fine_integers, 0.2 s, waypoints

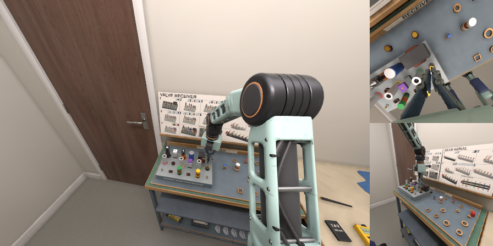R 508 104 133, -1 0 -100, -26 -97 0, 5. Base. Camera 7 151 714, 82 15 -55, 18 -98 0
50836,10379,13293,31113,-4141,-80,475,0,0,0

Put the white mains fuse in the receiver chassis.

50915,10206,12273,31138,-4140,-51,48,25,38,1
